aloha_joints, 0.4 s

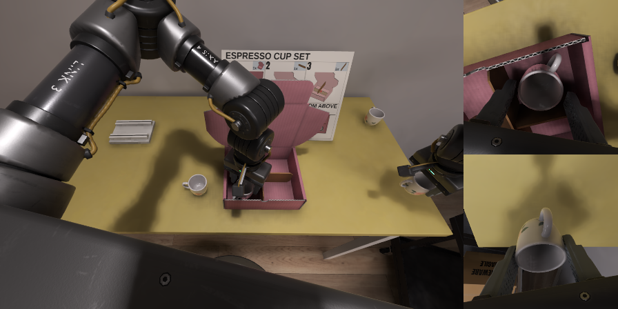R joints 113 50 -131 117 -74 -15 -146, 480 -450 90, 18 -31 -93, 87 49 0, 55. L joints 103 0 -113 120 -64 0 9, 378 33 69, 0 0 -100, 31 95 0, 62. Torso joints 698. Base. Camera 121 15 583, 56 13 -82, 22 -98 0
[1.797, 0.007, -1.972, 2.087, -1.115, 0.007, 0.153, 0.57, 1.968, 0.873, -2.291, 2.041, -1.300, -0.263, -2.548, 0.50, 0.698, 0.000, 0.000, 0.000]

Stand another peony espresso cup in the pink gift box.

[1.958, -0.009, -1.913, 2.150, -1.150, 0.142, -0.089, 0.72, 1.950, 0.703, -2.226, 2.234, -1.281, -0.301, -2.523, 0.43, 0.698, 0.000, 0.000, 0.000]
